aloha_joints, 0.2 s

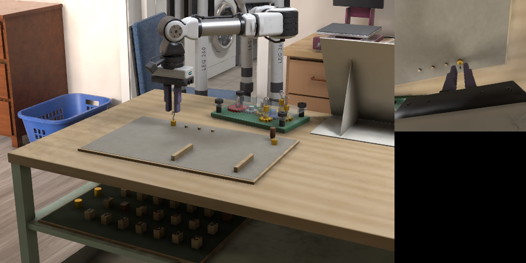R joints 6 96 90 83 -96 -91 -42, 629 -436 63, 0 -1 -100, -74 -67 1, 16. Torso joints 618. Base. Camera 2339 -992 604, -89 33 -32, 35 94 -1
[0.112, 1.674, 1.563, 1.448, -1.675, -1.586, -0.731, 0.15, 0.618, 0.000, 0.000, 0.000]

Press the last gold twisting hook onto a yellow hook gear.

[0.108, 1.641, 1.581, 1.459, -1.644, -1.562, -0.735, 0.15, 0.618, 0.000, 0.000, 0.000]
